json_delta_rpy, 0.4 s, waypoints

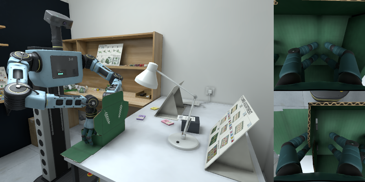R 434 -96 770, 0 0 -100, -4 100 0, 49, tips 19 -33 131, 19 33 131, -19 32 131, -19 -33 131. L 435 51 759, -1 2 -100, -4 100 2, 14, tips 18 20 128, 19 -10 127, -19 -10 127, -19 10 127. Base. Camera 1018 -640 1212, -48 85 -21, 87 49 1

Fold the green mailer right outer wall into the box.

{"right": {"position": {"x": -4.2, "y": -4.4, "z": 61.5}, "rotation": {"roll": 0.0, "pitch": 0.1, "yaw": 0.0}, "grip": 0.45, "thumb": {"thumb_x": 0.0, "thumb_y": -0.2, "thumb_z": 0.0}, "index": {"index_x": 0.0, "index_y": -0.2, "index_z": 0.1}, "middle": {"middle_x": 0.0, "middle_y": -0.3, "middle_z": -0.4}, "ring": {"ring_x": 0.0, "ring_y": -0.7, "ring_z": -0.2}}, "left": {"position": {"x": -0.2, "y": -2.0, "z": -9.2}, "rotation": {"roll": -0.9, "pitch": -0.5, "yaw": 0.2}, "grip": 0.22, "thumb": {"thumb_x": 0.0, "thumb_y": 1.2, "thumb_z": 1.8}, "index": {"index_x": 0.0, "index_y": -9.3, "index_z": 3.4}, "middle": {"middle_x": 0.0, "middle_y": -9.9, "middle_z": 2.8}, "ring": {"ring_x": 0.0, "ring_y": 10.1, "ring_z": 3.0}}, "base": {"forward": -0.1, "left": -0.2, "turn_left": 0.0}}
